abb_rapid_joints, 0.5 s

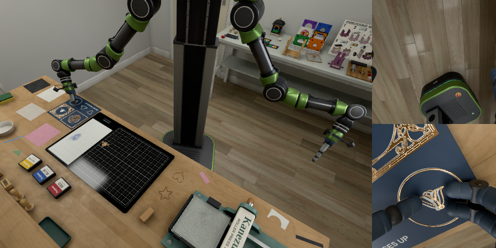R joints 93 34 45 31 -104 53, 108 -748 2, 0 0 -100, -82 -58 0, 23, tips 0 -21 128, 12 19 131, -12 19 131. L joints 72 30 66 39 -108 76, 311 715 87, 1 1 -100, 76 -64 0, 126, tips 0 75 145, 12 -74 147, -12 -74 147. Torso joints 637. Base. Camera 1044 96 898, -70 -8 -71, -15 99 4
T_ROB_R: MoveAbsJ [93.1,33.9,45.0,31.3,-104.0,52.6], vmax, fine, tool0;
T_ROB_R: g_MoveTo 22.6;
T_ROB_R: Set_thumb [0.0,-20.5,128.0];
T_ROB_R: Set_index [11.5,19.2,130.6];
T_ROB_R: Set_middle [-11.5,19.3,130.5];
T_ROB_L: MoveAbsJ [72.1,30.0,65.8,39.2,-108.0,75.9], vmax, fine, tool0;
T_ROB_L: g_MoveTo 126.1;
T_ROB_L: Set_thumb [0.0,75.2,145.4];
T_ROB_L: Set_index [11.5,-74.1,146.5];
T_ROB_L: Set_middle [-11.5,-74.1,146.5];
Set_torso [636.8];
Set_base [0.0,0.0,0.0];

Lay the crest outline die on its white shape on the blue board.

T_ROB_R: MoveAbsJ [92.1,26.5,62.2,33.9,-108.2,58.3], vmax, fine, tool0;
T_ROB_R: g_MoveTo 24.9;
T_ROB_R: Set_thumb [0.0,-21.4,128.7];
T_ROB_R: Set_index [11.5,20.5,130.6];
T_ROB_R: Set_middle [-11.5,20.6,130.6];
T_ROB_L: MoveAbsJ [72.1,30.1,65.7,39.2,-108.0,75.9], vmax, fine, tool0;
